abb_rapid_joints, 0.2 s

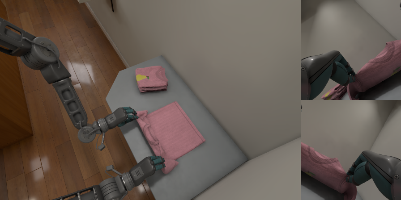R joints -21 -1 6 83 -12 28 10, 463 -260 82, 80 -1 -60, 60 0 80, 0, tips 14 37 125, 21 51 126, 4 52 126, -13 47 121. L joints 37 3 -115 62 -47 -90 129, 465 -36 80, 80 0 -60, -60 1 -80, 0, tips 14 -38 124, 21 -50 125, 4 -48 124, -12 -47 122. Torso joints 549. Base. Camera 332 -381 816, 28 45 -85, 87 -49 2
T_ROB_R: MoveAbsJ [-21.4,-1.4,5.5,83.4,-11.6,28.5,10.4], vmax, fine, tool0;
T_ROB_R: g_MoveTo 0.0;
T_ROB_R: Set_thumb [14.4,36.7,125.0];
T_ROB_R: Set_index [20.5,50.5,125.6];
T_ROB_R: Set_middle [4.2,51.8,126.5];
T_ROB_R: Set_ring [-12.6,47.0,121.2];
T_ROB_L: MoveAbsJ [37.1,3.0,-115.4,62.3,-47.3,-89.7,129.0], vmax, fine, tool0;
T_ROB_L: g_MoveTo 0.0;
T_ROB_L: Set_thumb [14.4,-37.5,124.4];
T_ROB_L: Set_index [20.9,-49.8,125.5];
T_ROB_L: Set_middle [4.3,-47.6,123.9];
T_ROB_L: Set_ring [-12.5,-47.2,122.0];
Set_torso [548.8];
Set_base [0.0,0.0,0.0];

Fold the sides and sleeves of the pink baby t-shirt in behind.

T_ROB_R: MoveAbsJ [-21.6,-1.5,6.0,77.3,-9.6,38.2,8.3], vmax, fine, tool0;
T_ROB_R: Set_thumb [18.7,70.5,109.1];
T_ROB_R: Set_index [19.1,30.5,116.7];
T_ROB_R: Set_middle [5.2,40.8,120.8];
T_ROB_R: Set_ring [-12.5,47.2,121.6];
T_ROB_L: MoveAbsJ [32.7,-0.1,-117.3,54.9,-50.7,-92.3,133.2], vmax, fine, tool0;
T_ROB_L: g_MoveTo 0.1;
T_ROB_L: Set_thumb [18.8,-69.2,109.1];
T_ROB_L: Set_index [18.9,-30.0,115.9];
T_ROB_L: Set_middle [4.9,-41.2,120.5];
T_ROB_L: Set_ring [-12.5,-47.6,122.0];
Set_torso [548.0];
